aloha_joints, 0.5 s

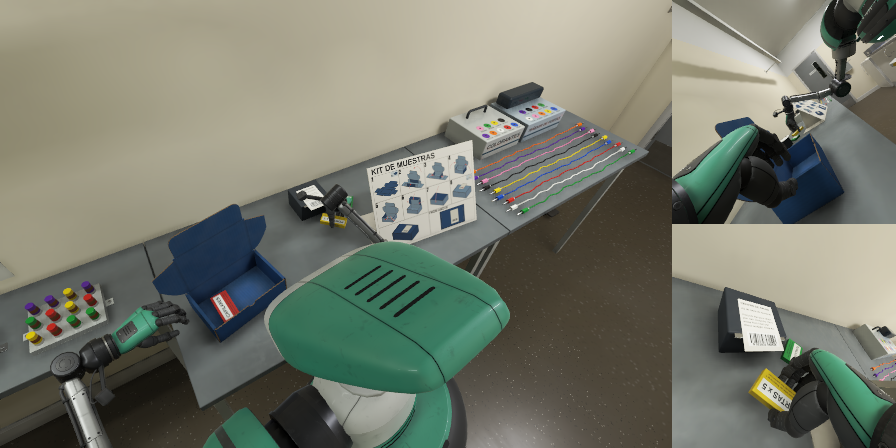R joints 29 34 -4 102 5 -99 54, 535 -418 870, -1 -1 -100, 59 -81 0, 35, tips 15 18 124, 21 68 125, 4 67 125, -12 67 122, -28 90 109. L joints 35 37 -12 84 118 -87 -75, 489 164 930, 0 -67 -74, 2 74 -67, 26, tips 15 -26 124, 21 -67 125, 4 -67 125, -13 -68 122, -27 -70 109. Torso joints 228. Base. Camera -56 194 1752, 47 -50 -73, -70 -71 3
[0.607, 0.641, -0.214, 1.475, 2.055, -1.523, -1.317, 0.27, 0.015, -0.026, 0.124, 0.021, -0.067, 0.125, 0.004, -0.067, 0.125, -0.013, -0.068, 0.122, -0.027, -0.070, 0.109, 0.509, 0.598, -0.070, 1.787, 0.084, -1.736, 0.936, 0.36, 0.015, 0.018, 0.124, 0.021, 0.068, 0.125, 0.004, 0.067, 0.125, -0.012, 0.067, 0.122, -0.028, 0.090, 0.109, 0.228, 0.000, 0.000, 0.000]

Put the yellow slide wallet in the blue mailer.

[0.608, 0.640, -0.215, 1.472, 2.055, -1.523, -1.318, 0.26, 0.015, -0.027, 0.124, 0.021, -0.067, 0.125, 0.004, -0.067, 0.125, -0.013, -0.068, 0.122, -0.027, -0.070, 0.109, 0.397, 0.632, -0.056, 1.990, 0.289, -1.605, 0.684, 0.21, 0.016, 0.031, 0.122, 0.021, 0.060, 0.123, 0.004, 0.063, 0.124, -0.012, 0.066, 0.121, -0.028, 0.090, 0.109, 0.228, 0.000, 0.000, 0.000]
